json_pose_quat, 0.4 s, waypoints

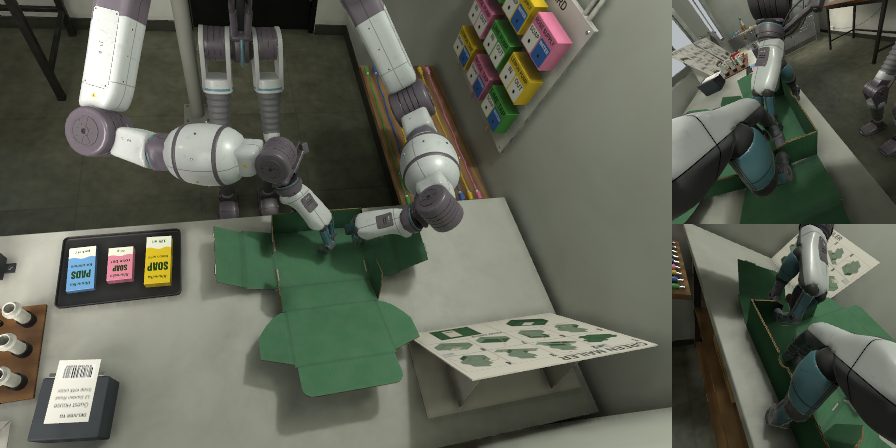R 619 120 22, 1 0 -100, 77 64 0, 89, tips 22 3 153, 30 112 155, 6 112 154. L 660 254 48, -15 0 -99, 1 100 0, 0, tips 24 -46 132, 29 -65 135, 9 -56 78. Base. Camera 1132 -73 1005, -46 23 -86, 19 97 16
{"right": {"position": [0.619, 0.120, 0.022], "rotation": [0.003, 0.426, 0.905, 0.001], "gripper": 0.089, "thumb": [0.022, 0.003, 0.153], "index": [0.030, 0.112, 0.155], "middle": [0.006, 0.112, 0.154]}, "left": {"position": [0.660, 0.254, 0.048], "rotation": [0.078, -0.003, -0.997, -0.002], "gripper": 0.000, "thumb": [0.024, -0.046, 0.132], "index": [0.029, -0.065, 0.135], "middle": [0.009, -0.056, 0.078]}, "base": [0.000, 0.000, 0.000]}

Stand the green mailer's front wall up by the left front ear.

{"right": {"position": [0.618, 0.119, 0.012], "rotation": [0.001, 0.425, 0.905, -0.001], "gripper": 0.088, "thumb": [0.021, 0.004, 0.153], "middle": [0.006, 0.113, 0.155]}, "left": {"position": [0.661, 0.256, 0.051], "thumb": [0.024, -0.042, 0.132], "index": [0.029, -0.069, 0.135], "middle": [0.009, -0.056, 0.079]}}
